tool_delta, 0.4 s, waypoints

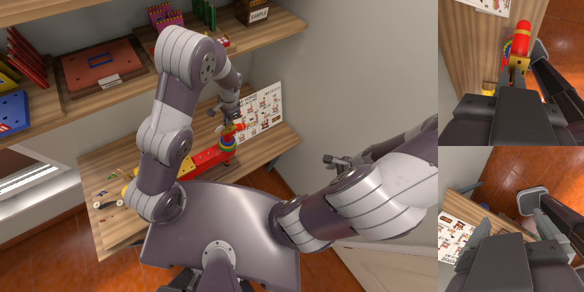R 439 643 181, 1 100 0, -20 0 -98, 94. L 37 616 441, 0 100 0, 50 0 -86, 13. Base. Camera 1042, 0 89 46, 100 0 0

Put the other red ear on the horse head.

R500500500 L492497450500500500500 B500500500
